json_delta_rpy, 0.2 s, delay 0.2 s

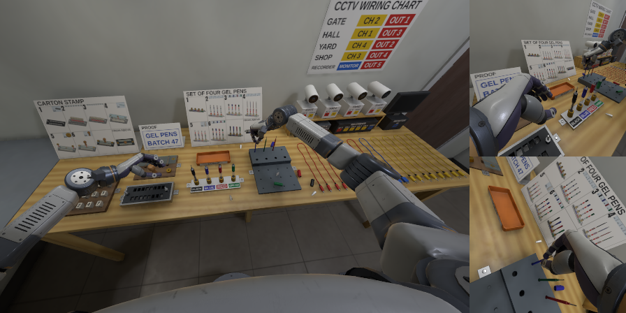R 690 -186 113, 0 0 -100, 79 61 0, 0, tips 15 39 125, 16 56 126, 6 44 72, -10 41 64, -22 40 58. L 532 241 154, 3 -73 -68, -92 25 -30, 24, tips 15 -27 124, 21 -66 126, 4 -66 126, -12 -67 122, -27 -69 109. Base. Head -7 49. Camera 128 -9 654, 66 -8 -75, -12 -99 0

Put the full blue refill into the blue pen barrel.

{"right": {"position": {"x": 0.0, "y": 0.0, "z": 8.0}}}
